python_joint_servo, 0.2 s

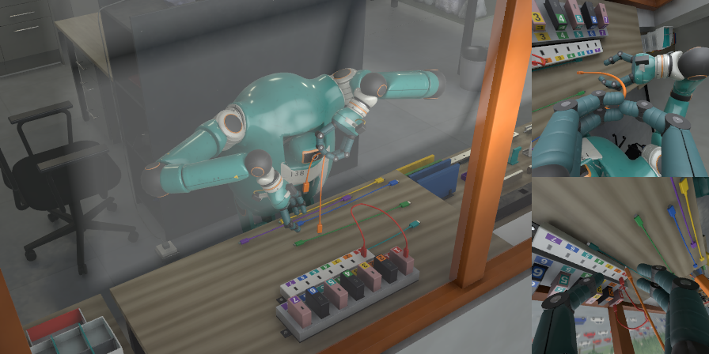R joints 60 83 -27 119 109 -80 -83, 410 -223 173, 12 44 -89, -72 65 23, 46, tips 0 -32 146, 12 31 146, -12 31 146. L joints 111 45 -58 101 -66 62 -23, 391 -121 333, 0 -71 -71, -31 -67 67, 0, tips 0 7 130, 12 -4 131, -12 -3 130. Torso joints 468. Base. Camera 1545 -1000 1233, -71 43 -55, 53 84 -4
right.servo_j([1.039, 1.445, -0.474, 2.076, 1.899, -1.403, -1.452])
right.gripper.move(0.046)
right.move_thumb(0.000, -0.032, 0.146)
right.move_index(0.012, 0.031, 0.146)
right.move_middle(-0.012, 0.031, 0.146)
left.servo_j([1.945, 0.792, -1.016, 1.762, -1.154, 1.078, -0.407])
left.gripper.move(0.000)
left.move_thumb(0.000, 0.007, 0.130)
left.move_index(0.012, -0.004, 0.131)
left.move_middle(-0.012, -0.003, 0.130)
torso.move(0.468)
base.move(0.000, 0.000, 0.000)

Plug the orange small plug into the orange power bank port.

right.servo_j([1.042, 1.377, -0.518, 2.122, 1.805, -1.337, -1.326])
right.move_thumb(0.000, -0.032, 0.145)
left.servo_j([1.945, 0.792, -1.016, 1.762, -1.154, 1.078, -0.408])
left.move_thumb(0.000, -0.005, 0.121)
left.move_index(0.012, 0.007, 0.124)
left.move_middle(-0.012, 0.006, 0.124)
